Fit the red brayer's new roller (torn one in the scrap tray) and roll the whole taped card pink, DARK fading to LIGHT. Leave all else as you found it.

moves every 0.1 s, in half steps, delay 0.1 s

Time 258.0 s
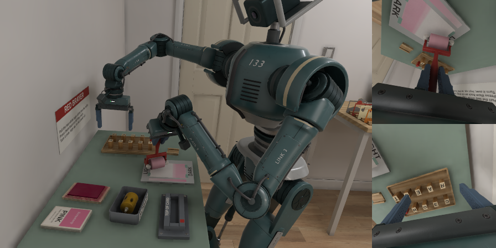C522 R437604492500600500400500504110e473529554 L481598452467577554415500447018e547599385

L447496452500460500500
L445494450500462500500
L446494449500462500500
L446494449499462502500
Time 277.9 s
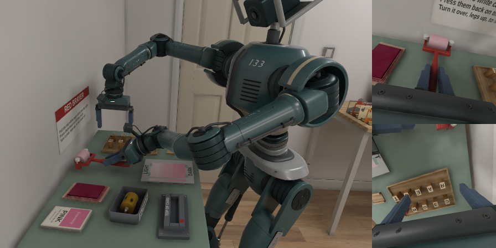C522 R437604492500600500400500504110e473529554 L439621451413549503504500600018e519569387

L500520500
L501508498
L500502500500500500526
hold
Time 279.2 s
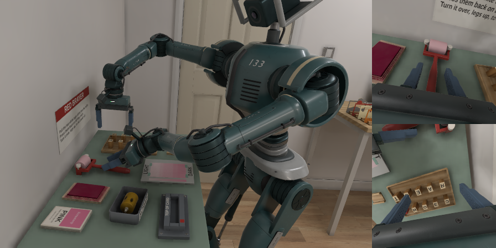C522 R437604492500600500400500504110e473529554 L439619450413549503503500600054e519568387

L526436433498500499540
L530440418500500500540
L534444411500500500534
L533446415
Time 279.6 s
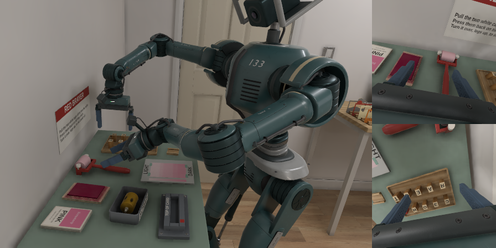C522 R437604492500600500400500504110e473529554 L446604433413549502503500600094e526557367

L527456428
L520468449
L509484474
hold
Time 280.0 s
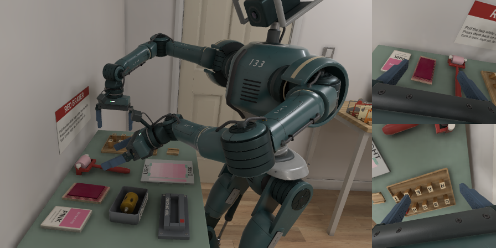C522 R437604492500600500400500504110e473529555 L451596422413549503503501600110e532552358

hold
hold
hold
hold
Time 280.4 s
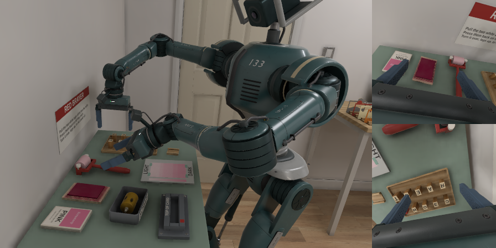C522 R437604492500600500400500504110e473529555 L450596422413549502503501600110e533551357

hold
hold
hold
hold
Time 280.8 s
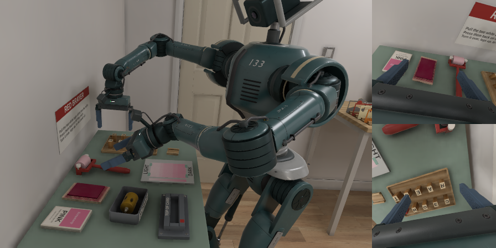C522 R437604492500600500400500504110e473529554 L450596422413549502503501600110e533551357

hold
hold
hold
hold
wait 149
done
